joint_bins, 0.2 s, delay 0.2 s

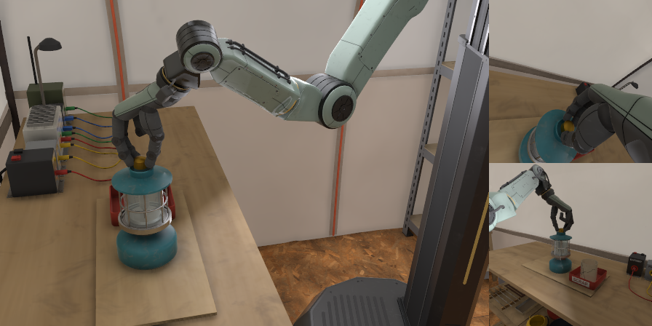R joints -36 32 92 -30 -99 46, 650 300 239, 0 1 -100, 93 -36 0, 19, tips 19 37 148, 31 74 150, 8 75 149, -13 51 67. Torso joints 655. Base. Camera 407 1183 698, 4 -89 -46, -100 -6 2

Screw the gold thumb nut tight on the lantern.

126 136 113 122 118 154 40 127 121 130 129 131 129 128 130 129 128 128 128 128 128 128 128
